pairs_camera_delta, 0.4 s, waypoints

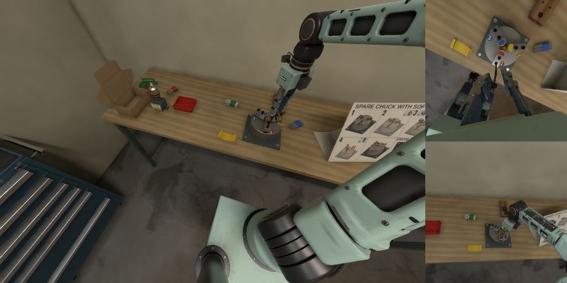R 277 -140 601, 1 55 84, 90 -37 24, 30. Base. Camera 1517, 0 -55 -84

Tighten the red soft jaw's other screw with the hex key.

position x=+0 y=+12 z=+10 rotation rx=+0.3 ry=+11.4 rz=+17.2 | base forward=+0 left=+0 turn_left=+0.0
